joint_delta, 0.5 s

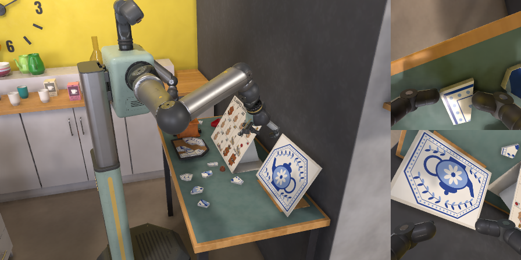R joints 115 97 -98 117 -78 3 -9, 466 -481 343, 45 14 -88, -47 88 -10, 41, tips 0 -30 130, 23 100 132, 0 28 131, -23 102 129. L joints 79 70 -121 99 -49 -17 -99, 407 478 7, 6 13 -99, 82 -57 -2, 33, tips 0 26 129, 23 -103 129, 0 -25 131, -23 -103 129. Torso joints 831. Base. Camera -192 -1390 903, 33 83 -44, 92 -38 -3

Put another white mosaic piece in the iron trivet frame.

R500499500499500500500499t500500500i500503497m500500500r500500500 L498500500496503506497483t500496498i500503503m500507498r500504504 B500500500
